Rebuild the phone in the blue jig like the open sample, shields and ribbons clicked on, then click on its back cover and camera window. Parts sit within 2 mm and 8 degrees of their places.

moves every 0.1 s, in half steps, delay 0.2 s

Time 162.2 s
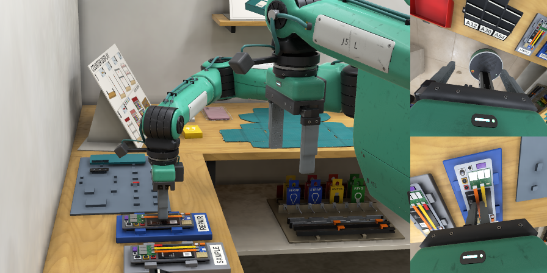C517 R485652604499600501491499600007e521590689 L539580495500600500473500596110e597543424

R500506502
hold
R502500500
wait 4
R502500500
hold
hold
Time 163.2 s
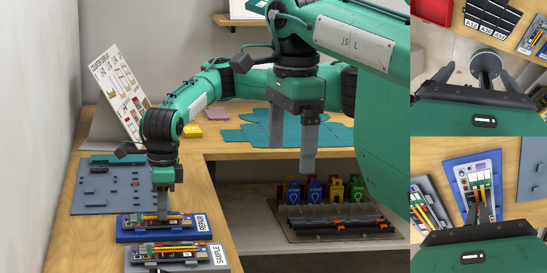C517 R484653604499600501491499600007e521591689 L539580495500600500473500596110e597543424

hold
R502498500498500500508
hold
hold
hold
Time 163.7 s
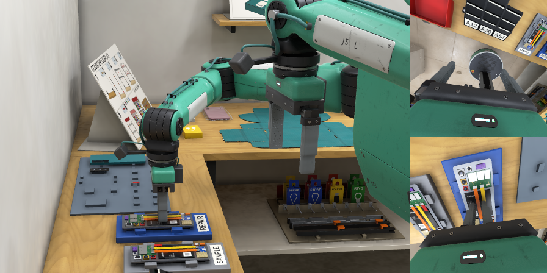C517 R484653604500600500491500600015e521591689 L539580495500600500473500596110e597543424

R502492500
R502482500
R494480499502508500500
R480488496500522500500
R479494495500544502540
R488498497500568502540e494496492
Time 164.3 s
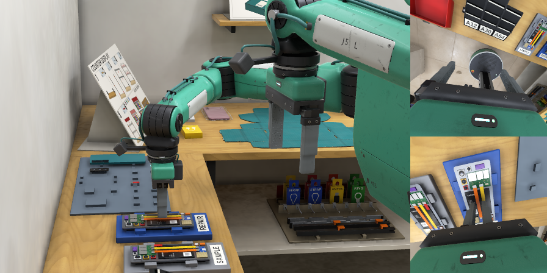C517 R483650604500600500495500600015e520590688 L539580495500600500473500596110e597543424

R498498500500582500540
R502498500500586500525
R504498501500586500500
R502498500500584502500
R502498500500586502500e500500500
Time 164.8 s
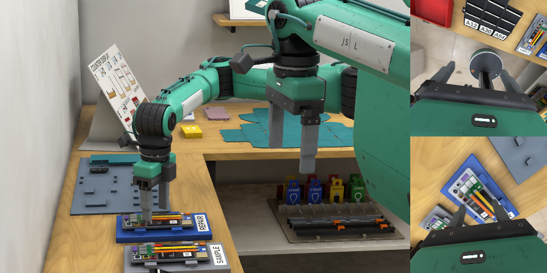C517 R481650604500600500559500581063e520591688 L539580495500600500473500596110e598543425

R502498500500588500500
R500498500500570500500
R498500498500536500500
R492500498498518498500
R488502497498516498500
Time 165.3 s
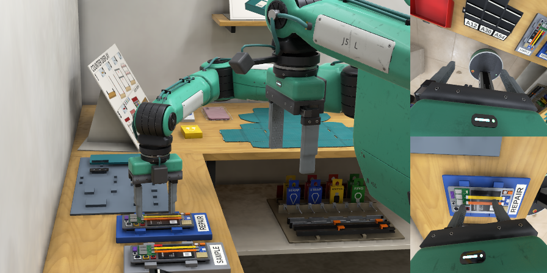C517 R480650604499600500597500523063e520591687 L539580495500600500473500596110e597543425

R486502497500516498500
R490500498500512498500
R494502499
R500506500500502500500
R502508500
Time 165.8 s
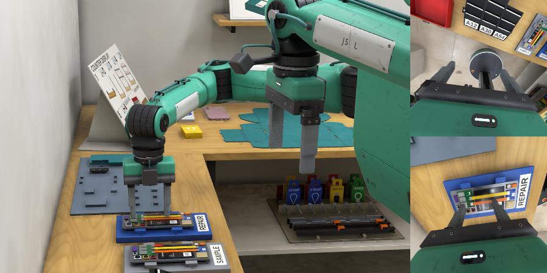C517 R477651603502600500599498510063e518592686 L539580495500600500473500596110e597543425

R502510500
R502512500
R502516500
R502522500
R502530500
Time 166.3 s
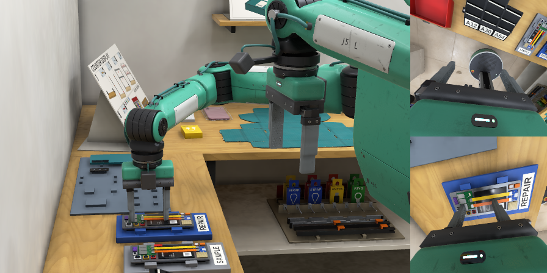C517 R477653603502600500600498510063e518593686 L539580495500600500473500596110e597543425

R502534500
hold
R502530500e498504498
R502520500
R502510500
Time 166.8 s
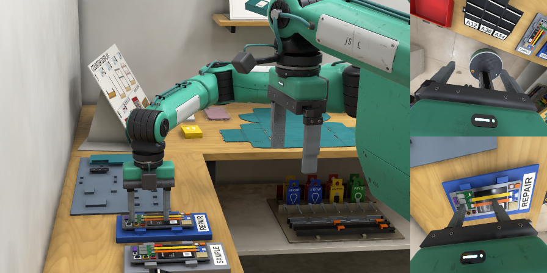C517 R477653603501600500600499510064e518593685 L540580495500600500473500596110e597543425

R502500500
R502488500
R502478500
R504478501
hold
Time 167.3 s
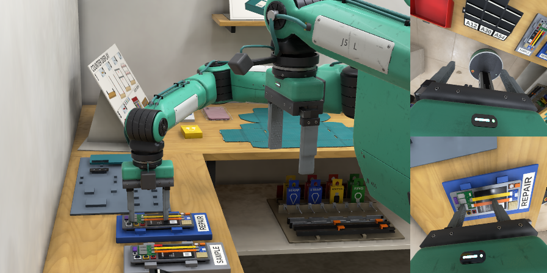C517 R477652603502600500600498510063e518592685 L539580495500600500473500596110e597543425

hold
R502498500
hold
hold
R499492514
R496488528500498500500
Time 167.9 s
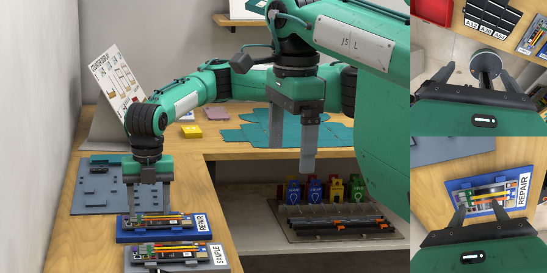C517 R477650603502600500599498510063e518591686 L539580495500600500473500596110e597543425

R494490534500484500500
R493496531500468500500
R491498539500462500500
R491500551500462500460
R489500557500462502460
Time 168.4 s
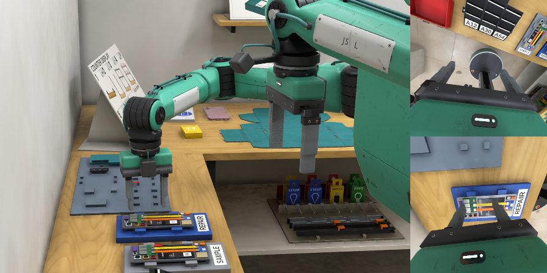C517 R475649612502600500596498529063e522590691 L539580495500600500473500596110e597543425

R488498561500460502460e526494530
R488498561500460500480e524488528
R487498559500462500500
R487498557500462500500
R489498559500462500500
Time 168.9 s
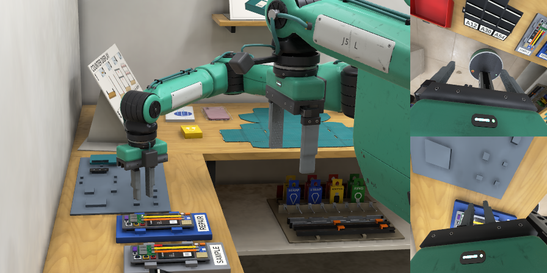C517 R471649628501600500579499561022e530589700 L539580495500600500473500596110e597543425

R488498561500460500500
R489498559500460500500
R489498557500462502500
R487498557500462502500
R487498559500460500500
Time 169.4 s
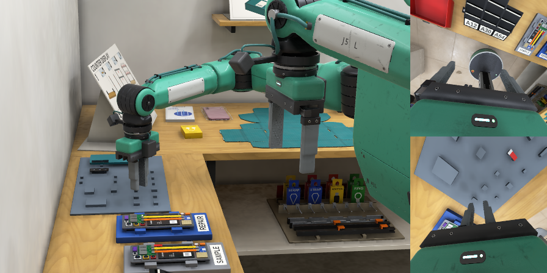C517 R468649644501600500552499586022e537588706 L539580495500600500473500596110e597543425

R489498559502460500500
R489498559502460500500
R489498559500460500500
R491498551500462502500
R491500547500462502500e510492508
